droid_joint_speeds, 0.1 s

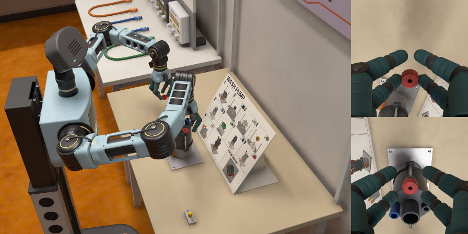R joints 103 18 -91 88 -78 93 61, 462 -16 205, 0 0 -100, -99 -17 0, 30, tips 19 -23 131, 19 23 131, -19 23 131, -19 -23 131. L joints 110 73 -104 122 -83 91 72, 399 284 163, 0 1 -100, 92 40 0, 6, tips 19 13 129, 19 -10 128, -19 -17 131, -19 19 131. Torso joints 706. Base. Camera 283 -1280 1277, 8 78 -62, 99 -14 -4

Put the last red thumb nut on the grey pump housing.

[0.00, 0.00, 0.00, 0.00, 0.00, 0.00, 0.00, 0.73, 0.000, 0.000, 0.000, 0.000, 0.000, 0.000, 0.000, 0.000, 0.000, 0.000, 0.000, 0.000, 0.04, -0.78, 0.22, -0.38, 0.28, 0.07, 0.65, 0.94, 0.000, 0.000, 0.000, 0.000, 0.000, 0.000, 0.000, 0.000, 0.000, 0.000, 0.000, 0.000, 0.000, 0.000, 0.000, 0.00]
